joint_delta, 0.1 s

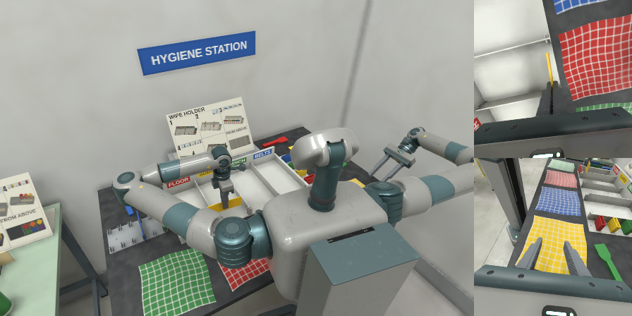R joints 70 93 -81 89 -41 93 -108, 377 -533 121, -13 76 -64, 99 17 0, 54. L joints 89 45 -86 133 -89 93 3, 445 184 107, 0 0 -100, -99 -10 0, 3. Torso joints 664. Base. Camera -376 334 982, 78 -20 -60, -28 -96 -4

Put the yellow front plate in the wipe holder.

R499500499501500497499500 L482456488499474492584497 T502 B500500500
